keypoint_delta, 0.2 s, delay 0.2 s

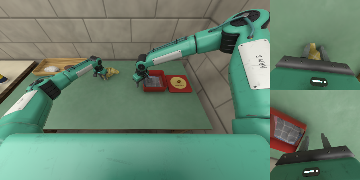R 37 533 435, -3 100 5, -77 1 -64, 44. L -306 652 604, 2 100 5, -97 0 25, 34. Base. Head 0 54. Camera 665, 0 81 58, 100 0 0

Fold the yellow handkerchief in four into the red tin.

R499500501 L503503499508500497491501502 B500500500
